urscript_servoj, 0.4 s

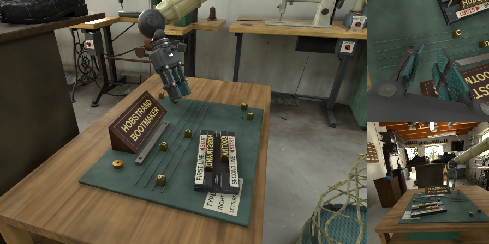R joints 110 16 49 75 -29 -76 63, 789 -4 101, -44 24 -86, 49 87 -1, 29. Torso joints 499. Base. Camera 585 729 432, 22 -84 -50, -97 -25 0
servoj([1.9212, 0.2853, 0.8484, 1.3109, -0.5136, -1.3178, 1.1046])
rq_move(189)
set_torso([0.499])
set_base([0.000, 0.000, 0.0000])

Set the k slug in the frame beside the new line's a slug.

servoj([1.9737, 0.4221, 0.7099, 1.3448, -0.3793, -0.9371, 1.6268])
set_torso([0.498])
set_base([0.000, 0.000, -0.0002])
